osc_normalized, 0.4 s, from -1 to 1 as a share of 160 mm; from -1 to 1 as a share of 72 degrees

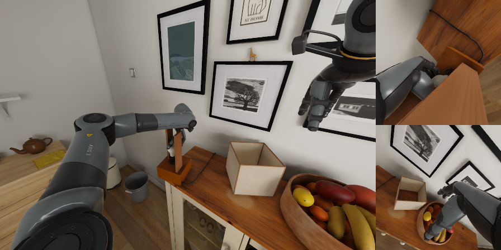R 548 -23 470, 0 0 -100, 100 0 0, 96, tips 17 -13 122, 29 106 123, 6 107 125, -18 107 121. L 553 470 177, -58 31 -75, -81 -9 58, 53, tips 17 -9 124, 26 -78 125, 6 -78 125, -13 -41 66. Camera 125 54 585, 74 53 -41, 59 -81 0

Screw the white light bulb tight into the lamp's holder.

[0.000, 0.000, 0.000, 0.000, 0.000, 0.000, -1.00, 0.000, 0.000, 0.000, 0.000, 0.000, 0.000, 0.000, 0.000, 0.000, 0.000, 0.000, 0.000, -0.003, -0.001, 0.003, -0.158, 0.034, -0.334, 0.29, -0.002, -0.078, -0.003, -0.003, 0.025, -0.004, 0.000, 0.027, -0.005, 0.000, 0.000, -0.020]
